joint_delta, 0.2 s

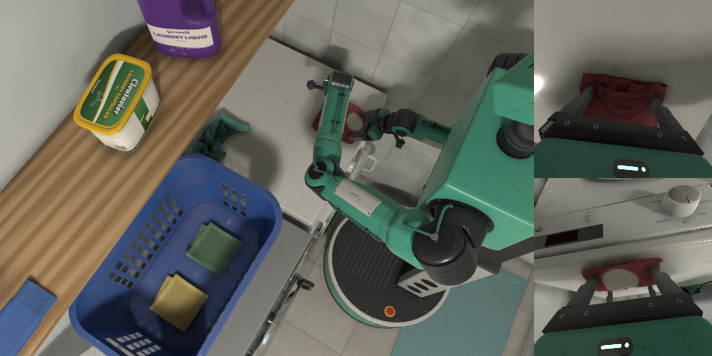R joints -31 2 -7 126 -10 -54 11, 390 -221 24, 67 -2 -75, 3 100 -1, 98. L joints 53 -15 -86 58 48 -81 -107, 510 -220 20, 8 -1 -100, -2 -100 1, 107. Torso joints 809. Base. Camera 293 577 1403, 19 -31 -93, -87 -49 -2

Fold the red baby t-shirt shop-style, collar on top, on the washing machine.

R501500500499499499500501 L503496505484508500487500 B500500500
